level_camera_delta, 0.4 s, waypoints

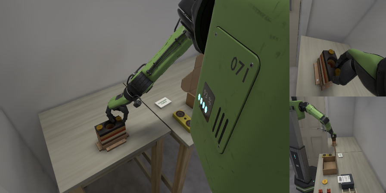R -126 562 552, -1 100 1, -99 -1 16, 32, tips 16 24 125, 24 71 125, 6 71 125, -10 40 66. Base. Camera 686, -1 62 78, 100 2 0

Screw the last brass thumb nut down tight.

R500500503502452504479t500516496i499492498m500492497r500500497 B500500500
